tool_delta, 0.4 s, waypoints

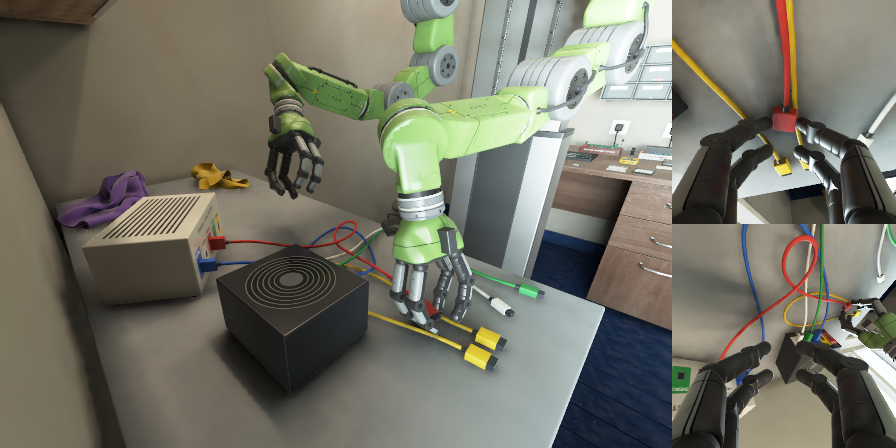R -82 181 576, 10 78 -61, 81 -42 -41, 27, tips 18 -21 146, 18 21 147, -18 21 146, -18 -21 147. L 140 304 351, 18 96 -19, 88 -7 47, 24, tips 19 20 147, 18 -20 146, -18 -20 147, -18 20 147. Base. Camera 325, -1 41 91, 100 2 0

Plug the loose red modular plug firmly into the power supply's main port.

R500500500500500500501t500500500i500501500m500500500r500500500 L500501501500500500501t500500500i500499500m500508500r500492500 B500500500
